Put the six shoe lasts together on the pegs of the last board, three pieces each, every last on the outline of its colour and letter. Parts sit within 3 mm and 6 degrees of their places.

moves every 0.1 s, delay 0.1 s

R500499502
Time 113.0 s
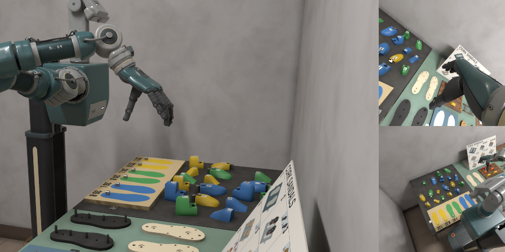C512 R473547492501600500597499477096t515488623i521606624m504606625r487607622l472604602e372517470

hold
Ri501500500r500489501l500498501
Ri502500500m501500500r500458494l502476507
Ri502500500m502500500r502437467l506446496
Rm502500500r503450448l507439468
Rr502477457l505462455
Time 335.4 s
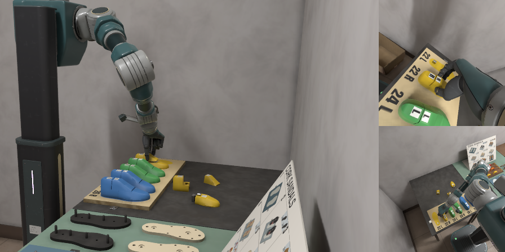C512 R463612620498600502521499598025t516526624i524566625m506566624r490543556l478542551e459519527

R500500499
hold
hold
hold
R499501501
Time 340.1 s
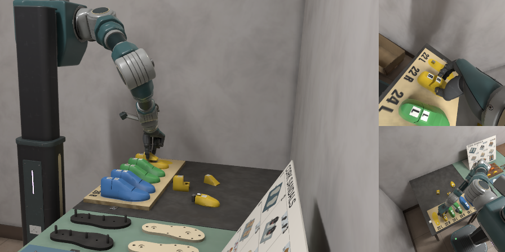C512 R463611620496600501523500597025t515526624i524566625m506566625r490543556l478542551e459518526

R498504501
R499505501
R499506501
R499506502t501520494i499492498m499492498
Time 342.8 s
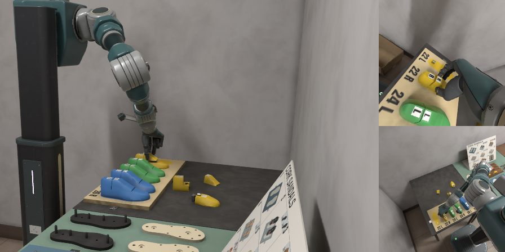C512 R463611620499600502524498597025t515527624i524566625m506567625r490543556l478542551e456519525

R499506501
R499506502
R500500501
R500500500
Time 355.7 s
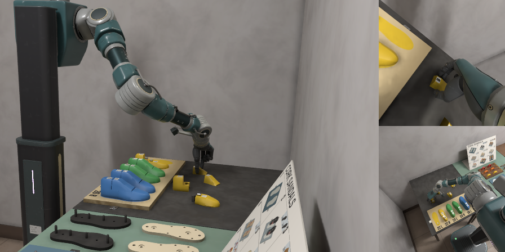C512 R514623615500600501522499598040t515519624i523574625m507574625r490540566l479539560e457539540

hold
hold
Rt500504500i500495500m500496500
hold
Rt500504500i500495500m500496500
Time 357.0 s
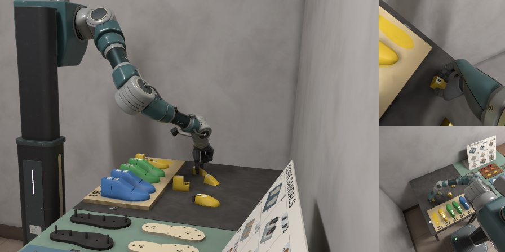C512 R514623615500600501522499598026t515525624i524565626m506566625r490540565l478539559e457539540

R499487501t502520494i499488496m500490496r500500497
R498476501r500500497l501501498
R495468501i498489497l501501498
R484465502r500500497l500500498
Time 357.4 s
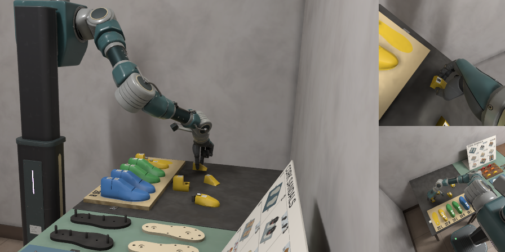C512 R514617615500600501522499598024t515526624i524565625m507566625r490540561l479540556e457537538

R470468504l500500498
R456477506500499500500
R449487507r500501497l500501498
R445495507
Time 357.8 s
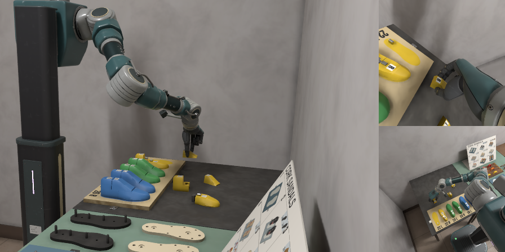C512 R501605616500600501521499598024t515526624i523565626m507566625r490540559l479540553e452531530

R445498507
R446500507500499500500r500501499l500501499e462507495
R449501507e461508498
R454503507
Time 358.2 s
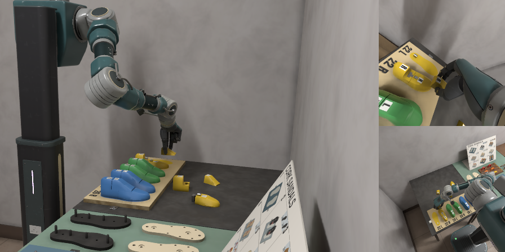C512 R479604618501600501521499598024t515526624i523565626m507566625r490542557l478541552e438532526

R462505506t501519495r499501499
R473509504
R486512502
R495510501500499501500
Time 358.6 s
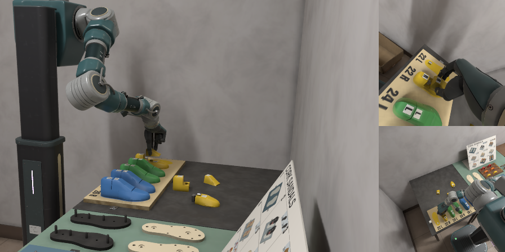C512 R465607620501600501521499598024t515526624i523565626m507565625r490542556l478542551e424535527

R499505501
hold
hold
R499500501
hold
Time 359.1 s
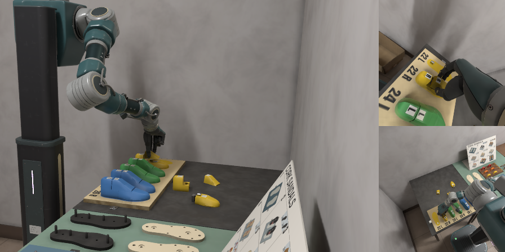C512 R464609620500600501520499598024t515526624i523565625m507565625r490542556l478542551e424536527

hold
R500501501
hold
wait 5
R499500502500501499500
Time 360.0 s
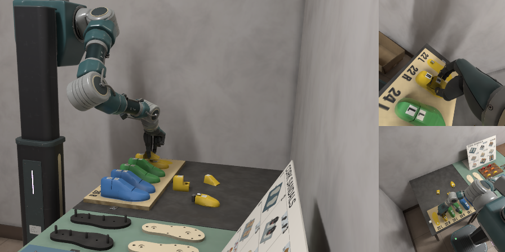C512 R465609620500600501520499598024t515526624i523565625m507565625r490542556l478542551e425536527

R497501503500502500500
R495501505500503500500
R495503504500503500500
R497505502
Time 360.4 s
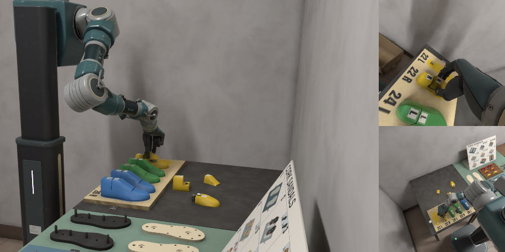C512 R464610621500600501523499597024t515526624i523565625m507565625r490542556l478542551e422537528

R499506500
R500506500
R499506500500501500500
R499505500500503500500
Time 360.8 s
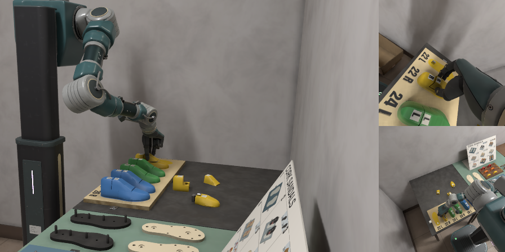C512 R463612621500600501524499597024t515526624i523565625m507565625r490542556l478542551e421538529

R499503500
hold
Rt503520494i499490497m499491497r500501500
hold
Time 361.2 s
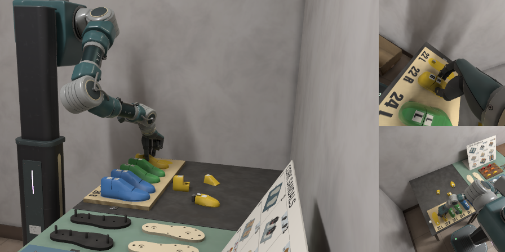C512 R463613621500600501526499597024t514526624i523565625m507565625r490542556l478542551e419539530

Rt502518495i499491497m499492497
Rt501508499i500496499m500496499
Rt500499500i499500500m501500500r500499500
R499499501t500499500i500501500m501501500
Rt500499500i500502500m500502500
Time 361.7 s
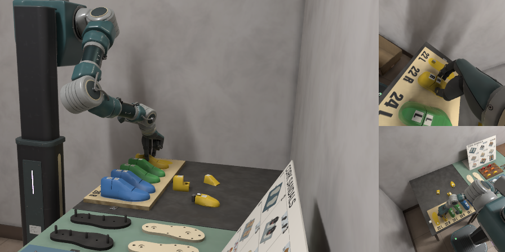C512 R463613621500600501526499597026t515525624i524565626m507566625r490543556l478542551e419539530

R500493500t500498500i500502500m500502500
R500484499t500496500i500504500m500504500
R505476492500500501500t500491500i500510500m500509500r500499502l501498502e506486489
R512475481500499502500t500493500i500510500m500509500r500498506l500499503e516474481
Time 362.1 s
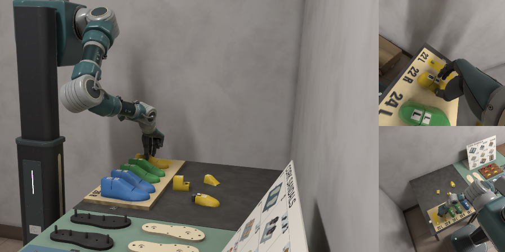C512 R463610620500600501526499596031t515522624i524568626m507569625r490542556l478542551e419538529

R520480469500497502500r500500505l500498506e525463476
R526487459501496503500r500500503e519465479
R530494453501496504500r500500502l500500503e506477487
R531498452501496504500r500500502l501500502e498491495
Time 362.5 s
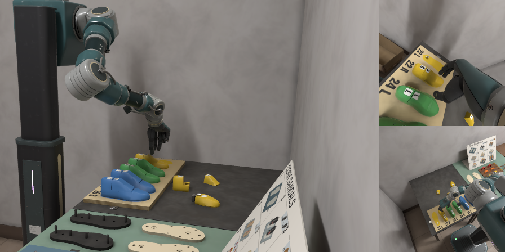C512 R471602608497600502523499597047t514515624i524578626m507578625r490541562l478539557e426525521

R531499453501496504500m499500500r500500502e495502501
R531499453501496504500r500500502e500506503
R530500453500496504500r500500502l500500501e504510505
R530501455500496503500e506518510
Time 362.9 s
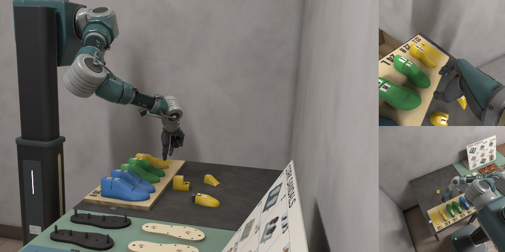C512 R484601588491600503518499598048t514515624i524578626m506578625r490541564l479539559e424524520

R526503460500497503500e509520512
R521506467500497503500r500499501e511519513
R514510479e510517512
R506513491e505516512
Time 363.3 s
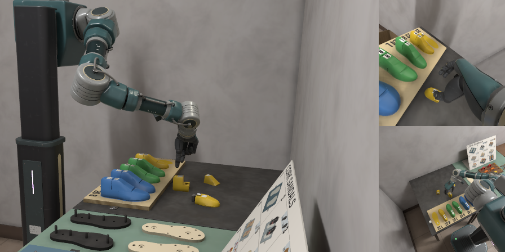C512 R495603571486599503513498599048t514515624i524578626m506578625r490541565l478539559e427531524

R501510498e502511508
hold
R499501500499500500500
R499500501
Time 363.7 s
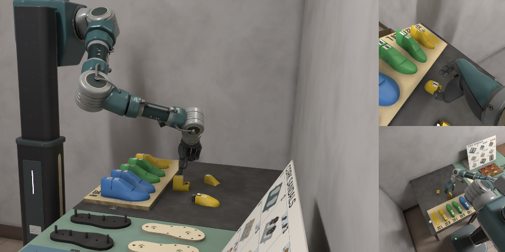C512 R497607569486599503512499599048t514515624i524578626m506578625r490540566l478539559e428535527

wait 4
R499499501
hold
hold
R499510501
R499522501
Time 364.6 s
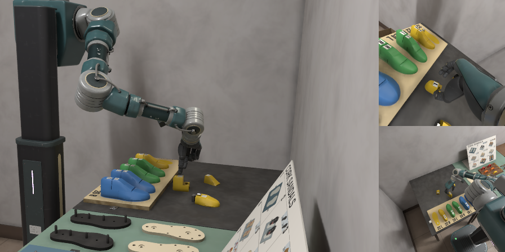C512 R496607569485599502512499599048t514515624i524578626m506578625r490540566l478539559e428535527

R500529502
R500529502499499500500
R499524501
R499518501
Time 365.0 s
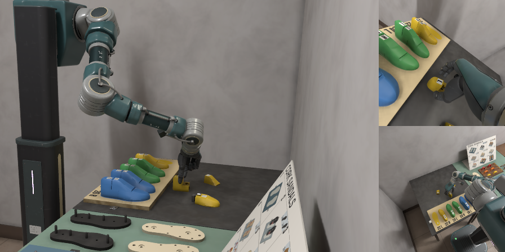C512 R497617569485599502512500599048t514515624i524578626m506578625r490540566l478539559e430539531

R500509501
hold
hold
hold
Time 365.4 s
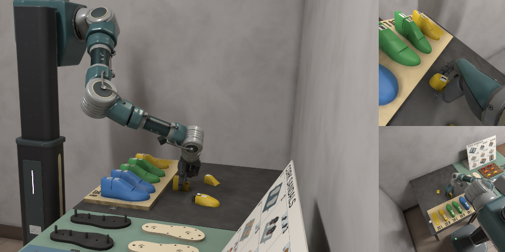C512 R497622569485599502511500599048t514515624i524578626m506578625r490540566l478539559e431541533

Rt501505500i500494500m500495500
hold
Rt500505500i500494500m500495500
Rt500504500i500494500m500495500
Rt500504500i500494500m500495500
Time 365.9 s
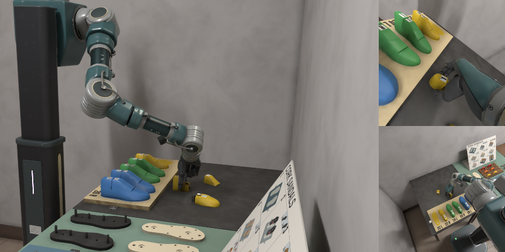C512 R497622569485599502511500599037t515520624i524572626m506573626r490540566l478539559e431541532

Rt500504500i500494500m500494500
Rt500504499i500497499m500498499
Rt501514497i499493498m500494497r500501498l501500498
Rt502524494i499489497m500490496r500500497
R499500501t502527492i498488496m500488495r500500497l501500497
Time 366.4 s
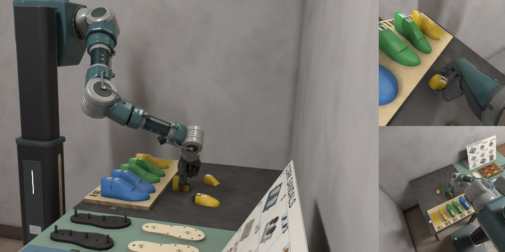C512 R497622569485599502511500599032t515521624i524568626m506570625r490540566l478539559e431541532

R499495501i498486496m500487496r500500497
R499486501t502526492r500500497l501500498
R499475502r500500497l501500498
R498466504r500500497l500500498
